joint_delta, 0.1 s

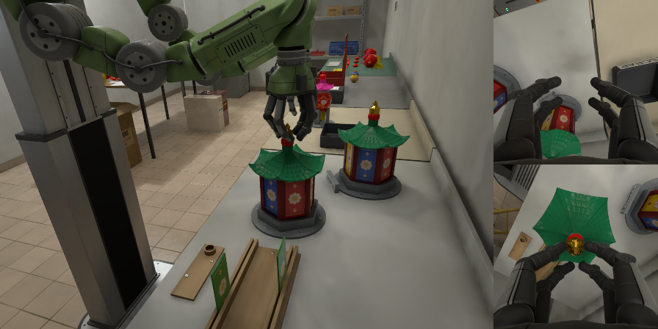R joints -19 22 31 60 119 149 98, 567 -28 228, 0 0 -100, 77 64 0, 25, tips 18 -20 147, 18 21 146, -18 12 147, -18 -10 147. L joints 17 22 3 92 122 149 -2, 534 325 181, 7 -2 -100, 26 97 0, 44, tips 18 30 147, 18 -30 146, -18 -30 147, -18 30 147. Torso joints 822. Base. Camera 704 -679 473, -32 84 -43, 94 33 -6

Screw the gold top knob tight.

R500500500500500500501499t500500500i500500500m500495500r500505500 L500500500500500500500501i500500500m500500499r500500500 B500500500
